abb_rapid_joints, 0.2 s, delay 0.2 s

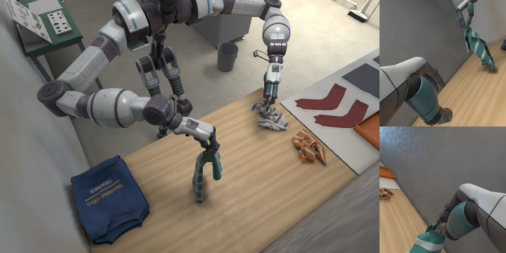R joints 99 65 -69 110 72 -41 18, 782 -238 1190, 36 22 -91, 77 47 42, 0, tips 21 44 154, 30 61 154, 7 61 153. L joints 69 70 -49 123 70 -36 10, 673 208 1082, 32 -28 -91, -68 59 -42, 56, tips 21 -19 153, 30 -96 155, 6 -96 154. Torso joints 489. Base. Camera 1095 -547 1971, -46 32 -83, 57 82 0
T_ROB_R: MoveAbsJ [99.2,65.2,-68.7,110.0,71.6,-40.7,18.5], vmax, fine, tool0;
T_ROB_R: g_MoveTo 0.0;
T_ROB_R: Set_thumb [21.2,44.1,154.0];
T_ROB_R: Set_index [29.8,60.8,154.3];
T_ROB_R: Set_middle [6.6,60.8,153.1];
T_ROB_L: MoveAbsJ [69.0,69.9,-48.9,122.5,70.1,-35.6,9.9], vmax, fine, tool0;
T_ROB_L: g_MoveTo 56.0;
T_ROB_L: Set_thumb [21.4,-19.5,153.0];
T_ROB_L: Set_index [29.8,-95.6,154.7];
T_ROB_L: Set_middle [5.8,-96.2,154.1];
Set_torso [489.4];
Set_base [0.0,0.0,0.0];

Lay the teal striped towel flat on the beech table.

T_ROB_R: MoveAbsJ [99.0,62.2,-68.0,111.5,76.9,-39.9,12.7], vmax, fine, tool0;
T_ROB_R: Set_thumb [25.1,75.8,141.1];
T_ROB_R: Set_index [28.8,42.0,145.9];
T_ROB_R: Set_middle [6.9,54.3,149.7];
T_ROB_L: MoveAbsJ [70.5,66.1,-50.2,117.9,82.6,-34.5,-6.4], vmax, fine, tool0;
T_ROB_L: g_MoveTo 55.8;
T_ROB_L: Set_thumb [21.3,-19.5,152.8];
T_ROB_L: Set_index [29.9,-95.9,154.5];
T_ROB_L: Set_middle [6.1,-95.7,153.6];
Set_base [-0.1,0.0,0.0];
